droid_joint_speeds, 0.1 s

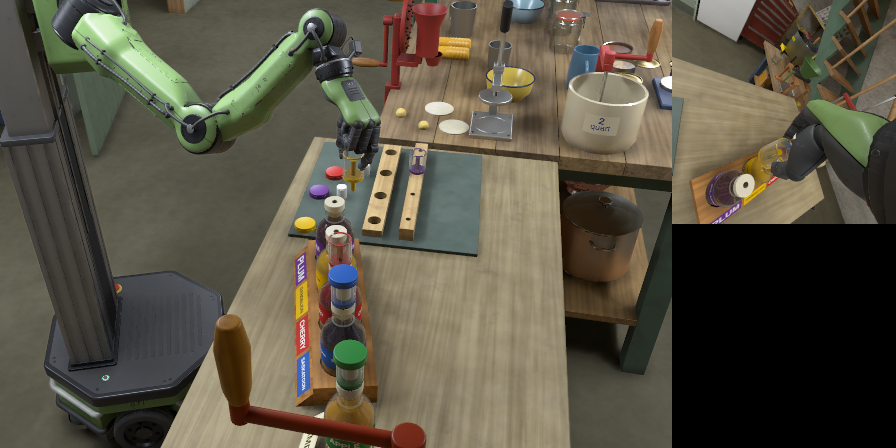R joints 49 43 85 -114 29, 527 -537 282, -15 -9 -98, 50 -87 0, 19, tips 15 22 124, 16 69 125, 7 45 63, -10 43 56. Torso joints 689. Base. Camera 306 -1609 941, 14 79 -59, 98 -18 -1

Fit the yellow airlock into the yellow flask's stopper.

[-0.05, 0.30, -0.33, 0.03, 0.43, 0.95, 0.000, 0.000, 0.000, 0.000, 0.000, 0.000, 0.000, 0.000, 0.000, 0.000, 0.000, 0.000, 0.000, 0.000, 0.000, 0.00]
